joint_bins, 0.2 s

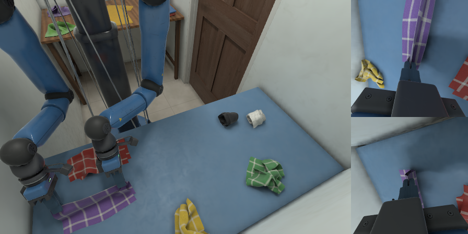R joints 9 -9 123 6 -84 78, 472 -249 814, 50 4 -86, -86 -6 -51, 2. L joints -45 5 107 -22 -91 -46, 460 -43 814, 51 3 -86, -86 -5 -51, 2. Torso joints 612. Base. Camera 694 63 1444, -56 22 -79, 34 94 2

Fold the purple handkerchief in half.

131 114 128 130 149 125 0 120 118 128 120 140 140 11 128 128 128 128
